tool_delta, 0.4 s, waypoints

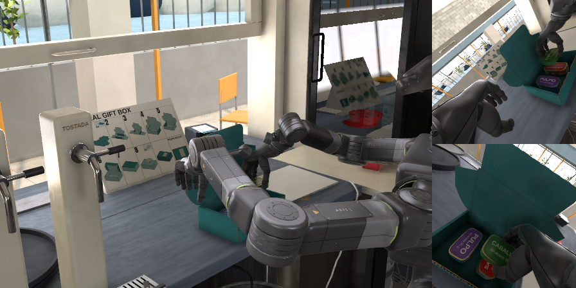R 108 610 1467, -10 99 -12, -78 -1 62, 51, tips 15 14 124, 21 80 125, 4 79 126, -13 77 122, -28 75 109. L -60 526 1219, -8 97 25, 31 26 -91, 41, tips 15 -18 124, 21 -75 125, 4 -75 125, -13 -75 122, -28 -78 109. Base. Camera 729, -1 31 95, 100 2 0

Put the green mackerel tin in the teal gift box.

R543504525500500500485t500527495i500485498m500492498r501496499l500500500 L500500500500500500501t500500499i500500500m500500500r500500500l500500500 B500500500
